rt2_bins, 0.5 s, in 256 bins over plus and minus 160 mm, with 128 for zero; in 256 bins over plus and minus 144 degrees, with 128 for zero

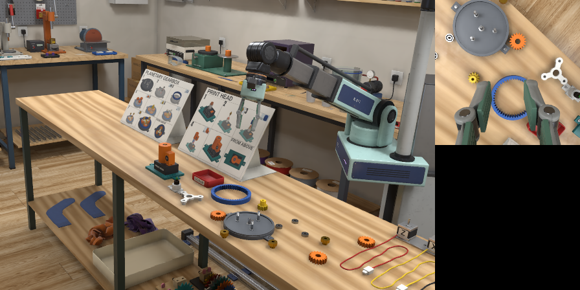R 534 474 290, 13 30 -95, 99 -6 11, 34. Base. Camera 503 1917 707, 8 -94 -32, -99 -10 5

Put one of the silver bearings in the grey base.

0 86 224 78 129 132 123 165 128 128 128
